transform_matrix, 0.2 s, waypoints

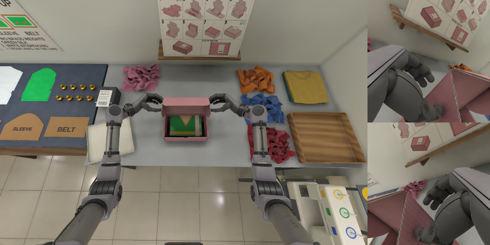R 574 -142 984, -8 92 -38, 100 9 0, 39, tips 14 19 124, 23 74 125, 5 74 125, -13 74 122, -34 75 110. L 574 120 984, -8 -92 -38, -100 9 0, 40, tips 15 -19 124, 23 -74 125, 5 -74 125, -13 -75 122, -34 -75 109. Base. Head 0 69. Camera 216 0 1654, 36 0 -93, 0 -100 0
right matrix: -0.036 0.996 -0.080 0.574 0.380 0.088 0.921 -0.142 0.924 0.003 -0.382 0.984; gripper: 0.039; thumb: 0.014 0.019 0.124; index: 0.023 0.074 0.125; middle: 0.005 0.074 0.125; ring: -0.013 0.074 0.122; little: -0.034 0.075 0.110
left matrix: -0.034 -0.996 -0.084 0.574 -0.379 0.090 -0.921 0.120 0.925 0.001 -0.380 0.984; gripper: 0.040; thumb: 0.015 -0.019 0.124; index: 0.023 -0.074 0.125; middle: 0.005 -0.074 0.125; ring: -0.013 -0.075 0.122; little: -0.034 -0.075 0.109
base: 0.000 0.000 0.000
head: 0.000 1.200

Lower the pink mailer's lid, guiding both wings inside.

right matrix: -0.041 0.996 -0.082 0.572 0.386 0.091 0.918 -0.125 0.922 0.006 -0.388 0.984; gripper: 0.038; thumb: 0.015 0.020 0.124; index: 0.023 0.074 0.126; ring: -0.014 0.074 0.122; little: -0.034 0.074 0.110
left matrix: -0.041 -0.994 -0.100 0.573 -0.402 0.108 -0.909 0.103 0.915 0.003 -0.404 0.984; thumb: 0.015 -0.020 0.124; index: 0.023 -0.073 0.125; ring: -0.014 -0.074 0.122
head: -0.002 1.200
